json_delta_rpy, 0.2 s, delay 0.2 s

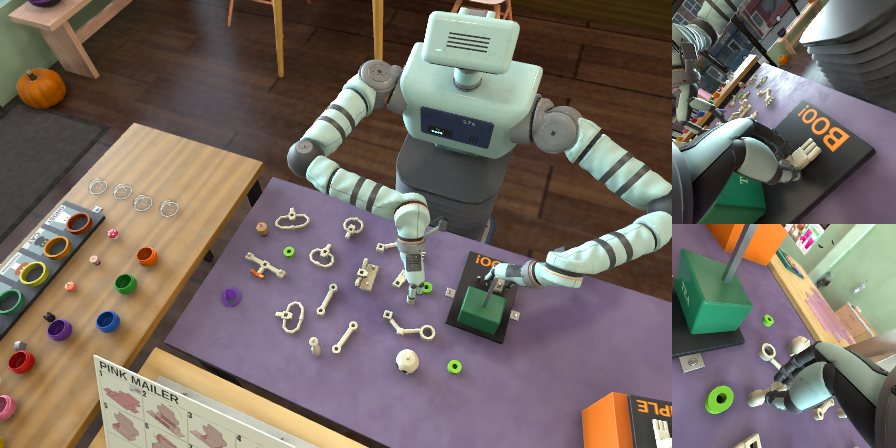R 552 39 73, 0 0 -100, 92 39 0, 14, tips 14 25 105, 17 51 105, 3 51 105. L 440 228 28, -2 -2 -100, 0 100 -2, 16, tips 11 -26 106, 19 -55 106, 2 -54 108. Base. Camera 1064 135 1098, -49 -28 -82, -41 91 -7

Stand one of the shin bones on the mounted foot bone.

{"right": {"grip": 0.00}, "left": {"grip": 0.24, "thumb": {"thumb_x": 0.3, "thumb_y": 2.5, "thumb_z": -0.3}, "index": {"index_x": 0.0, "index_y": -2.6, "index_z": 0.0}, "middle": {"middle_x": 0.1, "middle_y": -1.9, "middle_z": 0.0}}}
